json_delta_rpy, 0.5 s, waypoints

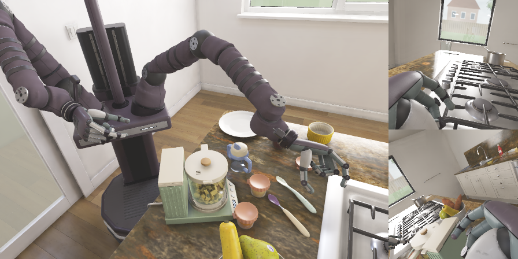R 531 39 224, 14 90 -41, 99 -11 9, 47, tips 15 -2 140, 15 85 141, 7 35 80, -9 32 70, -22 32 63. L 824 539 84, 75 -5 -66, -28 -93 -25, 43, tips 15 -1 137, 15 -84 138, 7 -35 80, -9 -32 70, -22 -32 63. Camera 1159 101 627, -79 19 -59, 28 96 -7

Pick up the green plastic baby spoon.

{"right": {"position": {"x": 0.1, "y": -0.3, "z": 0.0}, "thumb": {"thumb_x": 0.0, "thumb_y": 0.1, "thumb_z": 0.0}, "index": {"index_x": 0.1, "index_y": 0.3, "index_z": 0.1}, "middle": {"middle_x": 0.0, "middle_y": 0.0, "middle_z": 0.1}, "ring": {"ring_x": 0.0, "ring_y": 0.4, "ring_z": 0.4}, "little": {"little_x": 0.1, "little_y": 0.3, "little_z": -0.1}}, "left": {"position": {"x": -19.7, "y": -2.1, "z": -22.4}, "rotation": {"roll": -7.1, "pitch": 15.2, "yaw": 24.6}, "thumb": {"thumb_x": -0.1, "thumb_y": 0.2, "thumb_z": 0.0}, "middle": {"middle_x": 0.0, "middle_y": -0.4, "middle_z": -0.7}, "ring": {"ring_x": 0.0, "ring_y": -0.1, "ring_z": 0.1}, "little": {"little_x": 0.0, "little_y": 0.0, "little_z": 0.1}}}
